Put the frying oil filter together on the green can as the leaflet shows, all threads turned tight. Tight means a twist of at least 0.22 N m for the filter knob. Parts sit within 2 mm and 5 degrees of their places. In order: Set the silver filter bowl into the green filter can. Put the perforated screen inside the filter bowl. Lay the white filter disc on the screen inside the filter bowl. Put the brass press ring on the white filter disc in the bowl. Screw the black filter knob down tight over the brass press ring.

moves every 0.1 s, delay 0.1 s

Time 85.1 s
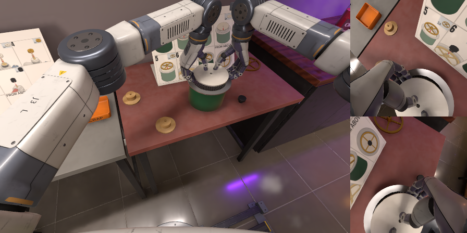C551 R545596385445584500583555511038t515520624i521573625m504573625r488574622l472575609e594548312 L522596382553584510584446505038t515480625i521427625m504426626r488426622l472425609e460546320 E500551

hold
hold
R499502500498500500500 L499502500498500500500
R498505501496500500500 L498504501496500500500
R498506501 L499505501
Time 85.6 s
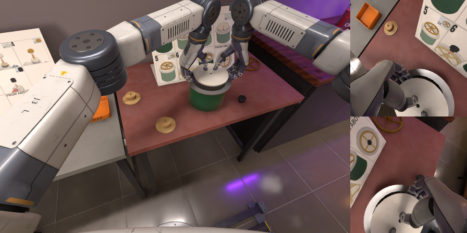C551 R544596385445584498583555510038t515520624i521573625m504573625r488574622l472575609e594548312 L522596382553584508584446506038t515480625i521427625m504426626r488426622l472425609e461546320 E500551

R500504501498500500500 L499504501499500500500
R500503500 L500503500
R500503500 L500503500
hold
R500501500
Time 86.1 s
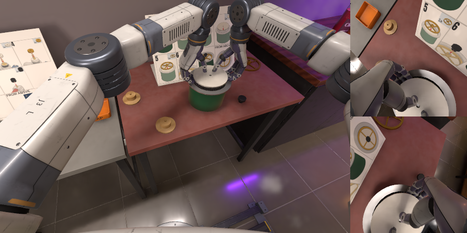C551 R544598385445583496583555508038t515520624i521573625m504573625r488574622l472575609e592549313 L521598383553584506584446507038t515480625i521427625m504426625r488426622l472425609e463547319 E500551

Rm500501500
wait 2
L499500500
R501501500m500502501
R502501501 L497500500
R503501501 L496500500
R504500501 L496500500
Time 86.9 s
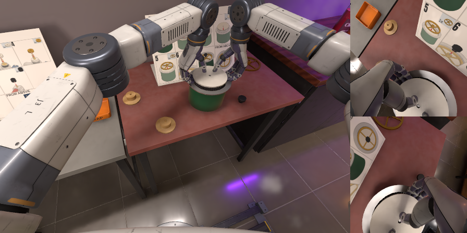C551 R545598385445584496583555508038t515520624i521573625m504572625r488574622l472575609e592549313 L521598382553584506584446507038t515480625i521427625m504427625r488426622l472425609e462547320 E500551

R505500500m500503500 L497500500
R506500500 L496500500
R506500501 L495500500
R506499501m500503501 L494498500
R506497501 L494496500
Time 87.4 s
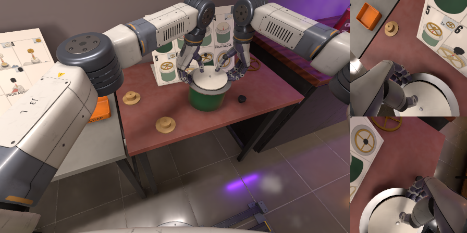C551 R547598385445583496583555508038t515520624i521573625m504573625r488574622l472575609e593549312 L518598382553584506584446507038t515480625i521427625m504427625r488426622l472425609e459548320 E500551

R506492501 L494492499
R506486500m500499500 L494487499
R505480500 L495480500
R503475500e500485498 L496476500
R502476500 L497477499
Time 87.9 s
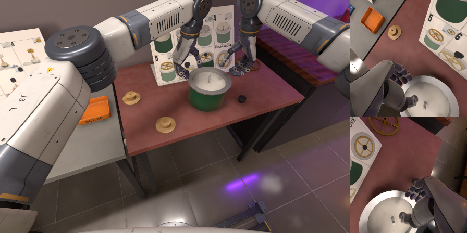C551 R550591385445583496583555508039t515520624i521573625m504574626r488574622l472575609e594547312 L515591382553584506584446507038t515480625i521427625m504427625r488426622l472425609e455545321 E500551

R502481500m500499500 L497481500
R501490501 L498489500
R501496501
hold
hold
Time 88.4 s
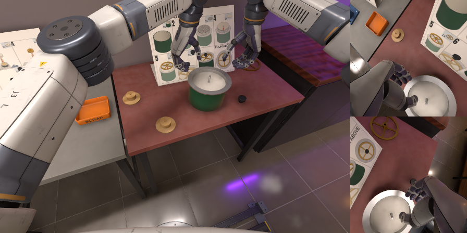C551 R551584385445583496583555508038t515520624i521573625m504573626r488574622l472575609e593542311 L514584382553584506584446507038t515480625i521427625m504427625r488426622l472425609e455541320 E500551

hold
B502495505
B506483516
B511469530
L504501502499500500500 B515457542
B516448550
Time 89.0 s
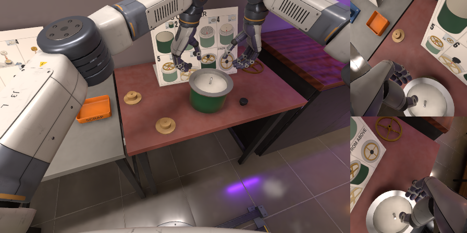C551 R551584385445584496583555509038t515520624i521573625m504573626r488574622l472575609e594542312 L515584382554584507584446507038t515480625i521427625m504427625r488426622l472425609e456541321 E500551

B515443554
B514442556
B511445553
B507452545
B504463535
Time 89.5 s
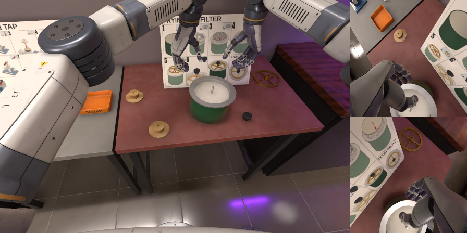C551 R551585385445583496583555508038t515520624i521573625m504573626r488574622l472575609e593542311 L514584382554584506584446507038t515480625i521427625m504427625r488426622l472425609e455541320 E500551

B502477523
B501491510
hold
hold
hold
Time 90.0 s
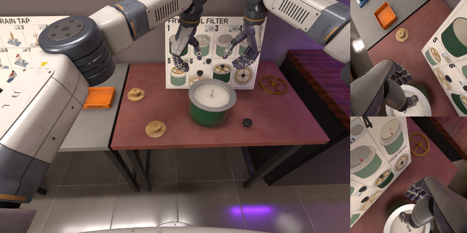C551 R551585385445583496583555508038t515520624i521573625m504573626r488574622l472575609e593542311 L514584382554584506584446507038t515480625i521427625m504427625r488426622l472425609e456541320 E500551

hold
hold
hold
R499500500
hold
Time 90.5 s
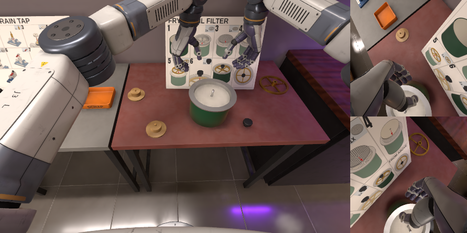C551 R551585385445583496583555508038t515520624i521573625m504573626r488574622l472575609e593542311 L514584382554584506584446507038t515480625i521427625m504427625r488426622l472425609e456541320 E500551

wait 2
Rt500499500i500502501
Rt500493501i501510502m500505500r500494498l500499500
Rt500481501i501518502m501516501r501478487l503485496
Rt500473499i502526499m502526500r502467466l506467480
Rt500476498i502523497m502527499r502474452l506467463
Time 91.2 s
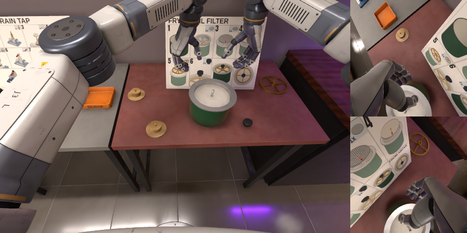C551 R551585385445583496583555508054t515513626i522583627m504579626r488565618l473571608e593542311 L515584382554584506584446507038t515480625i521427625m504427625r488426622l472425609e456541320 E500551

Rt500485497r501490463l501482460
Rr501499480l501496472
Rl501500490
Rr500500496l501500495
R506500502501498499500t500515501i500488501m500488500r500500498
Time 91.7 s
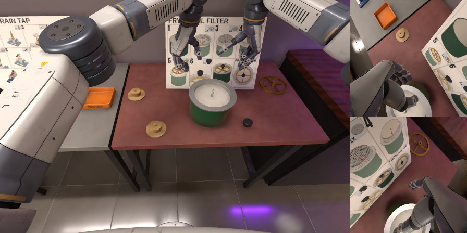C551 R551585385445583496583555508096t515489623i524606624m506606625r490540568l478539562e593542311 L515584382554584506584446507038t515480625i521427625m504427625r488426622l472425609e456541320 E500551

R517500505502494497500t500517501
R531499510504490494500t500516501i500487500m500488500
R543499514505486492500t500514500i500489500m500488500
R552499516507483490500t500508500i500488500m500488500
R556500517508481489500t500508500i500488500m500488500e515496491
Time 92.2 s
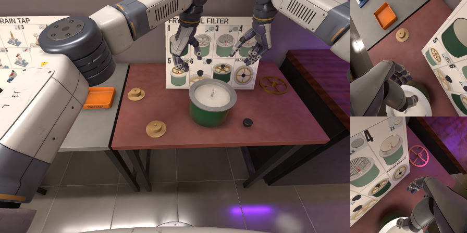C551 R563584389452588493585548523068t515508624i524589625m506591625r490540566l479539560e596542310 L515584382554584506584446507038t515480625i521427625m504427625r488426622l472425609e456541320 E500551

R557504517508480488500t500505500i500495500m500494500
R556510517508479487500i500495500m500495500
R553521516508479487500t500498500i500499500m500499500
R548532515508479488500t501506499i500495499m500496499r500500499l500500499
R543541513508480488500t500502500i500498500m500498500r500501500l501500500
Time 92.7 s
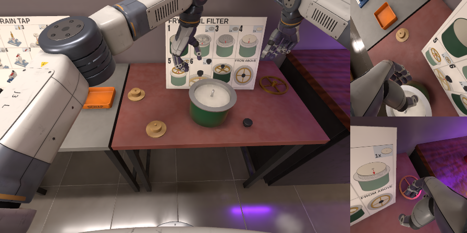C551 R593589398476597492577525558048t515516624i524578625m506579625r490540566l479539560e604543305 L515584382554584506584446507038t515480625i521427625m504427625r488426622l472425609e456541320 E500551

R541546512509480488500t501510499i500495500m500495499r500500499l500500499e517520487
R536544510508481489500t500499500i500501500m500500501r500500501l500500501
R530538509507484491500i500501500
R523530507506488493500
R516521505504492495500t500498501
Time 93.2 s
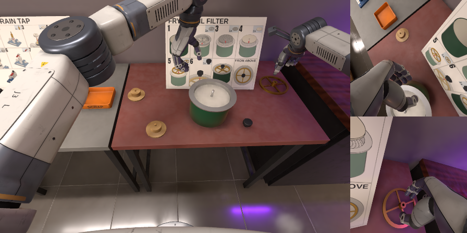C551 R614611404497600499555502584041t515519624i524575625m506576626r490540566l479539560e610554301 L514584382554584506584446507038t515480625i521427625m504427625r488426622l472425609e456541320 E500551

R509512503503495497500l500500499
hold
hold
hold
R500500500
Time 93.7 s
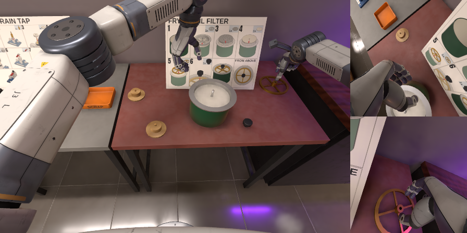C551 R619616405502600504548496588044t515517625i524576625m506577626r490540566l478539559e611557300 L514584382554584506584446507038t515480625i521427625m504427625r488426622l472425609e456541320 E500551

R502504499
R505509498
R505515498
R503519499
R500518500
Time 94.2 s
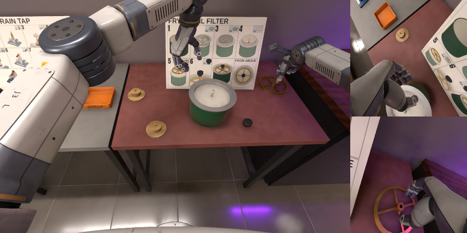C551 R621621405502600504548496588044t515517625i524576625m506577626r490540566l478539559e612559299 L515584382554584506584446507038t515480625i521427625m504427625r488426622l472425609e456541320 E500551

R499516500
R500511500
R501508500
R500505500
hold
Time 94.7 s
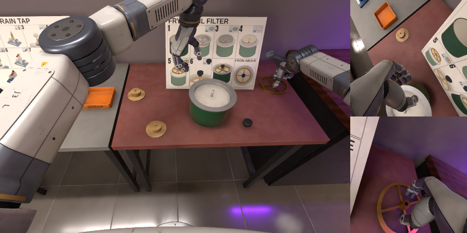C551 R621628405502600504548496588044t515517625i524576625m506577626r490540566l478539559e610563300 L515584382554584506584446507038t515480625i521427625m504427625r488426622l472425609e456541320 E500551

hold
hold
Rt500513499i500488500m500487499
hold
Rt500512500i500488500m500487500
Rt500509500m500495500
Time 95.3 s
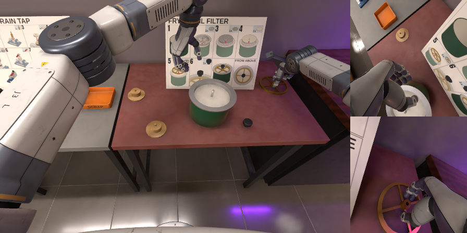C551 R621628405502600504548496588026t515526624i524567625m506567625r490540566l478539559e610563300 L515584382554584506584446507038t515480625i521427625m504427625r488426622l472425609e456541320 E500551

Rt500499500i500495500m500495500
R501500500t500503498i500498499m500498498r500500499
Rt502515494i499492497m500492496r500500497l501500498
Rt503528489i498487495m499489494
R500496500t504529488i497486495m499488495r500500497l501500497
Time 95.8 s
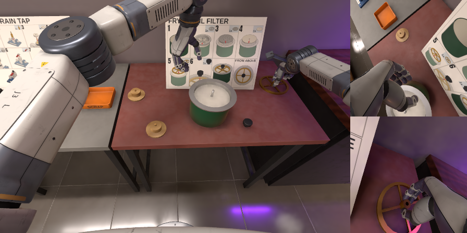C551 R621628405502600504548496588015t515531623i524561625m506560624r490540565l479539559e610563300 L514584382554584506584446507038t515480625i521427625m504427625r488426622l472425609e456541320 E500551

R500490500i497485495m499488495r500500497
R500480500t504528489i497484494m500487495r500500497l500500498
R500471500500499500500i498483493r500500497l500500498e505484497
R500460500500497500500r500500497l500501498e506480497
R499451500500496500500t502526489l500501498e506479498
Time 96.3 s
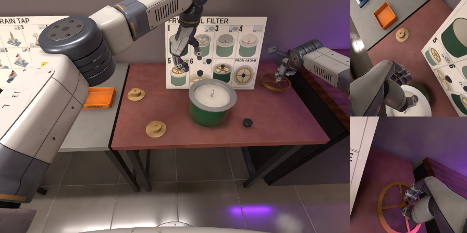C551 R621621405502600504547496588012t516533623i524562625m506559625r490540561l479539555e611559299 L514584382554584506584446507038t515480625i521427625m504427625r488426622l472425609e455541320 E500551

R499445500500496500500t502525489i497485494m499489494r500501497l500501498e506479497
R499443499500496500500t502524490i497486495m499490495l500501498e504478496
R492444496500496500500l500501498e504476496
R482449491499495500500t503523491r499501499
R470460485499495500500l500501499
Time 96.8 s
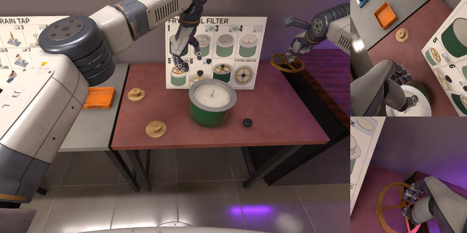C551 R620594404502600504541496591012t515533624i524561625m506559625r491541557l478541552e614548297 L514584382554584506584446507038t515480625i521427625m504427625r488426622l472425609e456541320 E500551

R460474479500495501500
R453487476500495501500t502523491r500502499
R452495475500496500500
R450499474500496500500e506495492
R449500474499496500500
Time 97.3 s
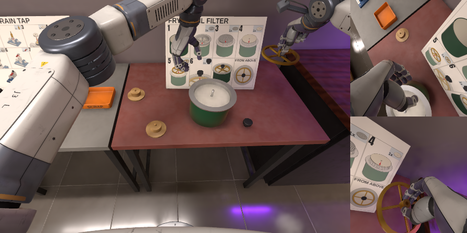C551 R599582394501600504533496594012t515533624i524561625m506559625r490543556l478542551e619543291 L514584382554584506584446507038t515480625i521427625m504427625r488426622l472425609e456541320 E500551

R449499474499496501500
R449500475500496501500
R450503474500496501500
R450504474499496500500e493495507
R450505474499496500500e490494510
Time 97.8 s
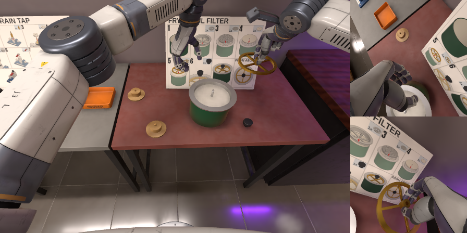C551 R572582380501600504526496597012t515533624i524561625m506559625r490543556l478542551e620542290 L514584382554584506584446507038t515480625i521427625m504427625r488426622l472425609e456541320 E500551

R450506475499496500500e489497512
R451508475500496500500e487499514
R451509475500496500500t502522492m500491496e484499516
R455510476499496501500e483500516
R461509480499496501500e483501515
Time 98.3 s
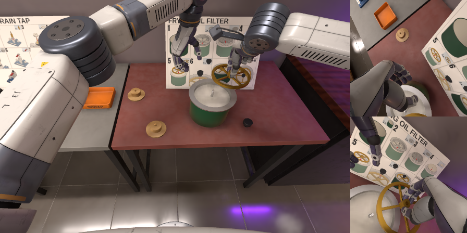C551 R546586367501600504519496598012t515533624i524561625m506559625r490543556l478542551e613540297 L514584382554584506584446507038t515480625i521427625m504427625r488426622l472425609e456541320 E500551

R472510486500497500500e486502512
R485512492e492503507
R495510497
R499505499
hold
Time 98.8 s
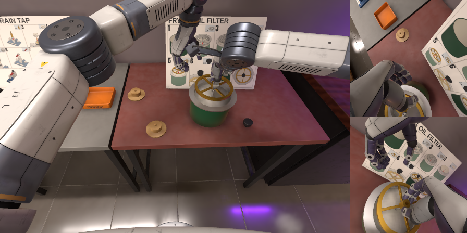C551 R534592360501600504515496599012t515532624i524561625m506559625r490543556l478542551e607542302 L515584382554584506584446507038t515480625i521427625m504427625r488426622l472425609e456541320 E500551

hold
R500499500
R501501500
R502503499
R502504499
R501504500
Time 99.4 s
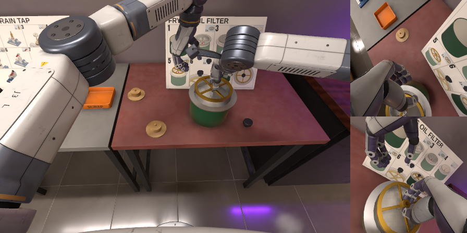C551 R534594360500600504515496599012t515532624i524561625m506559625r490543556l478542551e608542302 L514584382554584506584446507038t515480625i521427625m504427625r488426622l472425609e456541320 E500551

R500504500
R500504500
R500505499
R500505499
R500504500
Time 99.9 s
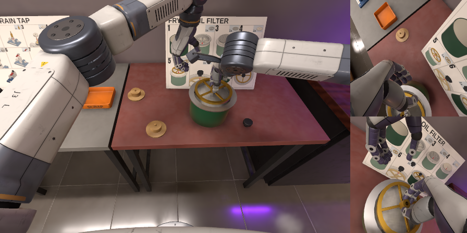C551 R534597360500600504515496599012t515532624i524561625m506559625r490543556l478542551e608544302 L514584382554584506584446507038t515480625i521427625m504427625r488426622l472425609e456541320 E500551

R500503500
R500504500
R500504499
R500504500
R500504500
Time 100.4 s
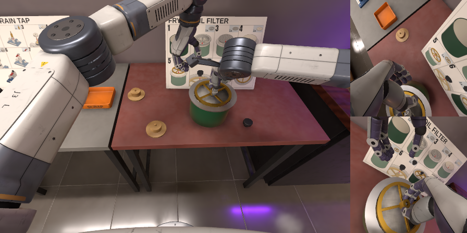C551 R534599360500600504515496599012t515532624i524561625m506559625r490543556l478542551e608545302 L514584382554584506584446507038t515480625i521427625m504427625r488426622l472425609e456541320 E500551

R500505500
R500504499
R500504499t504522491m499492496
hold
hold
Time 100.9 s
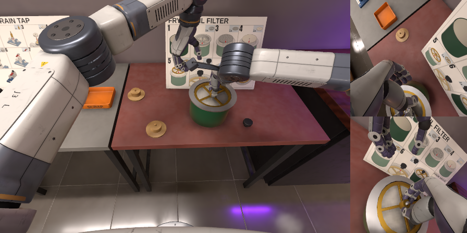C551 R534602360501600504515496599012t515532624i524561625m506559625r490543556l478542551e608547302 L514584382554584506584446507038t515480625i521427625m504427625r488426622l472425609e456541320 E500551

Rt503525491i497485494m500491496
Rt503526489i496484493m500490495
R500500500t502521492i497486495m500491496
Rt501507498i499495499m500497499
Rt500499500i501501500m500501500
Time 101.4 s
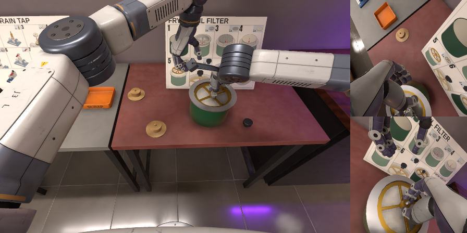C551 R534602360500600504515496599012t515532624i523561625m506559624r490543556l478542551e608547302 L514584382554584506584446507038t515480625i521427625m504427625r488426622l472425609e456541320 E500551

Rt500497500i501503500m499503500
Rt500495500i501505500m499505500
Rt500483500i501517500m500516500r500498504l500498504
Rt500482500i499518500m501520500r500499504l500499503
Rt500487500m501515500r500498507l501498506
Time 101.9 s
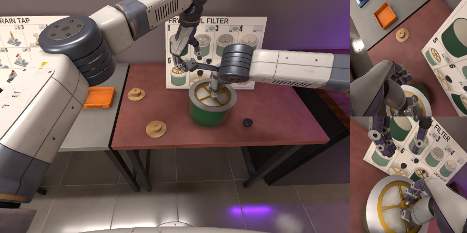C551 R534602360500600504515496599028t516525624i525569626m505566625r490542557l478542552e608547303 L515584382554584506584446507038t515480625i521427625m504427625r488426622l472425609e456541320 E500551

Ri499505499r500500504l500500503
Ri500501500r500500503l500500503
Rr500500502l500500502
Rr500500502
hold
R500499500r500499501l501500501
